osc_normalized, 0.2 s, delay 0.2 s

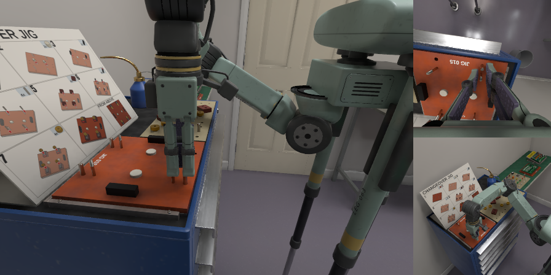R 523 271 63, 0 0 -100, -15 99 0, 16. Base. Camera 448 582 260, 9 -90 -43, -99 -11 3

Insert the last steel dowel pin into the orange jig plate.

[0.009, -0.138, 0.033, 0.001, 0.001, 0.072, 0.74, 0.000, 0.000, 0.000]
